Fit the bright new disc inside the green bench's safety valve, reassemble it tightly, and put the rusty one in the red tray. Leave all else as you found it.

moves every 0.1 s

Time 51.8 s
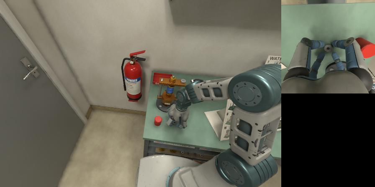C552 R553676336500600500443500582041t500471657i531500658m500531658r470500658e571554296

R500472501500525500500i499500500m500499500r501500500
R500463502500538500500t500504499i494500498m500494498r506500498
R500457503500548500500t500501500i498500500m500499500r501500500
R501455505500553500500t500504499i493500498m500493498r506500498
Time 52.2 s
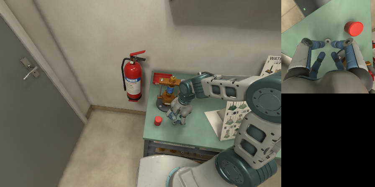C552 R553664337500600500483500598035t500473657i527500657m500527657r473500657e576550286

R502457508500554500500t500499501i501500501m500501501r499500501
R502460511500555500500
R502462514499555500500t500498500i503500501
R504465518499555500500m500501500
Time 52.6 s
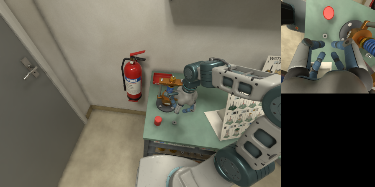C552 R554643341500600500567500574035t500473658i527500658m500527658r473500657e579547281

R505466521500555500500
R506466520500555500500
R506465518500554500500
R506464519500554500500e500503509
